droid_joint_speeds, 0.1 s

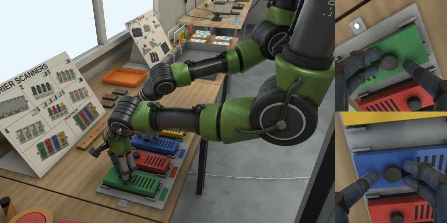R joints -27 4 74 -23 -45 -142, 497 -42 55, -3 0 -100, -100 -1 3, 33, tips 0 -25 145, 12 25 147, -12 25 147. L joints -6 -1 80 23 -46 143, 495 148 55, -3 1 -100, 85 -53 -3, 33, tips 0 25 145, 12 -24 147, -12 -24 146. Torso joints 816. Base. Camera 173 670 623, 28 -81 -52, -95 -32 0

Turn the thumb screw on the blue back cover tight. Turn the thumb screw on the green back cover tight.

[0.00, 0.00, 0.00, 0.00, 0.00, 0.00, 0.83, 0.000, 0.000, 0.000, 0.000, 0.000, 0.000, 0.000, 0.000, 0.000, 0.00, 0.00, 0.00, 0.00, 0.00, 0.00, 0.82, 0.000, 0.000, 0.000, 0.000, 0.000, 0.000, 0.000, 0.000, 0.000, 0.000, 0.000, 0.000, 0.00]
